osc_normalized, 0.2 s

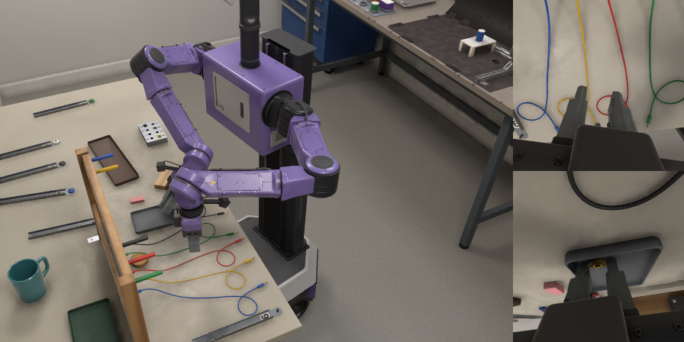R 449 71 22, 56 -17 -81, 29 96 0, 21. L 502 338 121, 0 0 -100, -55 -84 0, 28. Base. Camera 962 1199 1169, -47 -61 -64, -79 62 0

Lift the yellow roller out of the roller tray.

[0.000, 0.000, 0.030, 0.000, 0.000, 0.000, 0.73, 0.001, -0.021, 0.014, -0.045, 0.000, 0.000, 0.41, 0.000, 0.000, 0.000]
